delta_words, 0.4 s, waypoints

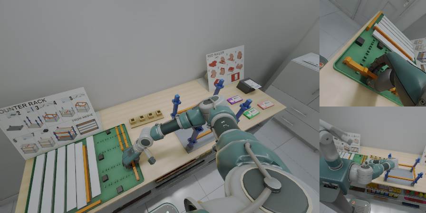R -148 727 224, 0 100 0, -90 0 -44, 15, tips 15 32 125, 24 62 126, 6 62 126, -10 40 66, -21 39 59. Base. Head -26 48. Camera 1602, 0 75 67, 100 0 0

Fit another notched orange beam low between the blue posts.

R up 1 away 1 close 15t501511497i499492498m500493498r500500500l500500499 B499500500 E503500
